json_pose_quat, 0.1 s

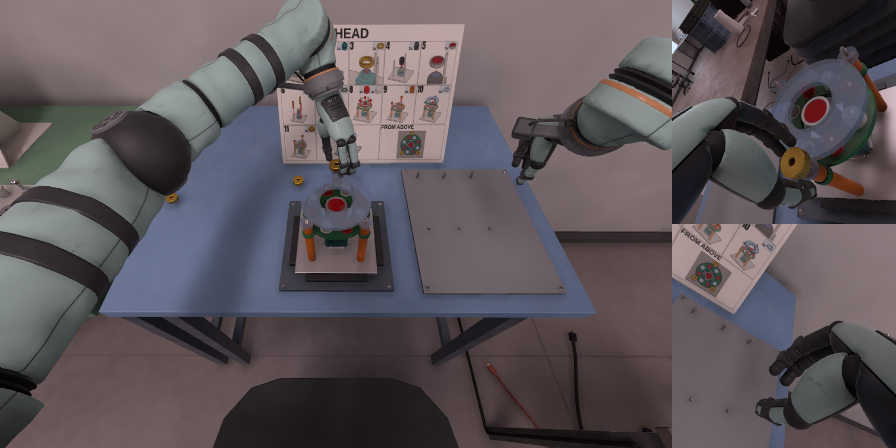R 448 -288 203, 0 0 -100, 94 -35 0, 23, tips 13 22 105, 20 57 105, 5 57 105. L 516 -3 155, 0 0 -100, 82 57 0, 34, tips 13 -16 105, 20 -63 105, 6 -63 105. Base. Head 0 48. Camera 132 -2 508, 57 0 -82, 0 -100 0
{"right": {"position": [0.448, -0.288, 0.203], "rotation": [0.001, 0.821, 0.571, 0.000], "gripper": 0.023, "thumb": [0.013, 0.022, 0.105], "index": [0.020, 0.057, 0.105], "middle": [0.005, 0.057, 0.105]}, "left": {"position": [0.516, -0.003, 0.155], "rotation": [0.002, -0.463, -0.886, 0.002], "gripper": 0.034, "thumb": [0.013, -0.016, 0.105], "index": [0.020, -0.063, 0.105], "middle": [0.006, -0.063, 0.105]}, "base": [0.000, 0.000, 0.000], "head": [-0.001, 0.839]}

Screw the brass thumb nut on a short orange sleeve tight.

{"right": {"index": [0.020, 0.058, 0.105], "middle": [0.005, 0.058, 0.105]}, "left": {"position": [0.515, -0.004, 0.154], "rotation": [0.002, -0.289, -0.957, 0.002], "thumb": [0.013, -0.015, 0.105], "middle": [0.005, -0.063, 0.105]}, "head": [-0.002, 0.837]}
